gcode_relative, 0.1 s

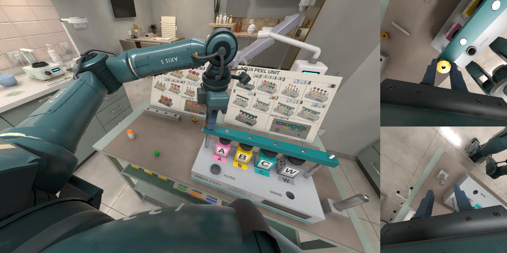R 348 -352 225, 0 0 -100, -76 65 0, 43. L 418 80 206, 0 0 -100, -91 -42 0, 27. Base. Camera 107 30 475, 68 26 -68, 36 -93 0

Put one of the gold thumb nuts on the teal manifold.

T2 G91 G1 X0.0 Y0.0 Z0.0 A0.0 B0.0 C0.0 S17.3
